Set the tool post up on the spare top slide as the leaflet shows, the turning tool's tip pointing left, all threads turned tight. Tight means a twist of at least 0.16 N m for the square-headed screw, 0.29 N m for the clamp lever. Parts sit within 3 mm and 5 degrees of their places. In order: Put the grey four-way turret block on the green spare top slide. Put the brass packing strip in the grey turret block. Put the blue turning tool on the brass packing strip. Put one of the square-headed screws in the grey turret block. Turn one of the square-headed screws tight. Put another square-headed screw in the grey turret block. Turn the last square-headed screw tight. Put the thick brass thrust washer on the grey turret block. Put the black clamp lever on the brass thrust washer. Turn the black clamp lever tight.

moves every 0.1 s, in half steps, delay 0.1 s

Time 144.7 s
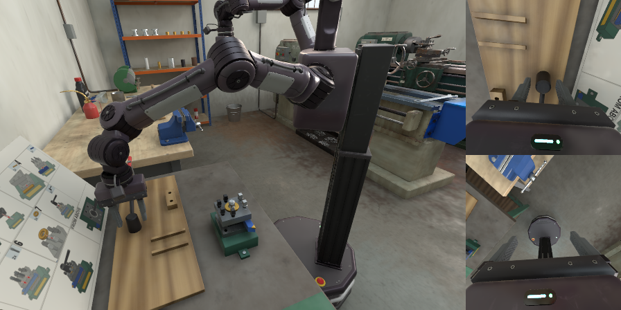C528 R493533514500600500534500594110e567469542 L428610366500600500406500465051e501514385

L504498501499500502460
L503498503499500502468
hold
hold
hold
hold
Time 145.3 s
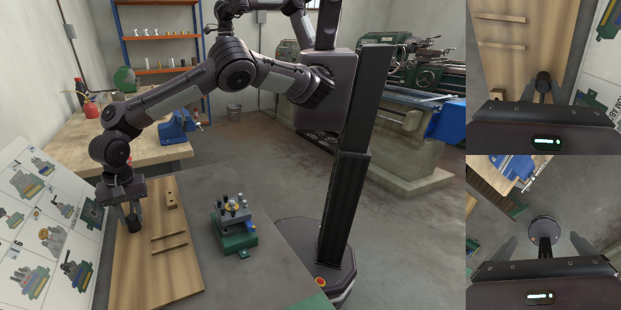C528 R493533514500600500534500594110e567469542 L428610366500600500406500465031e501514385

hold
L504486501
L504470501
L506438502
L514410502
L542396499500496500500
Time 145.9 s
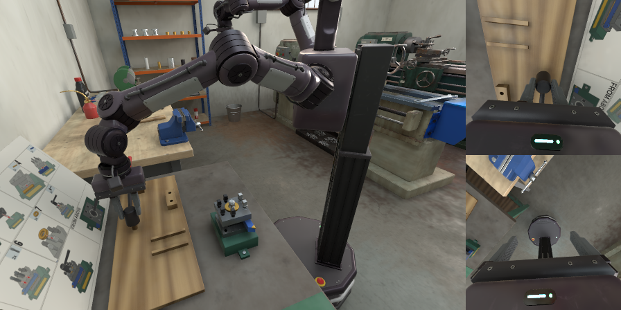C528 R493533514501600500534500594110e567469542 L429599366500600500406500465031e504507385

L571400496500490500500
L590426495500488500500
L599454494501488498500
L601472494501488498500e583488446
L603486495501486498500e588482458
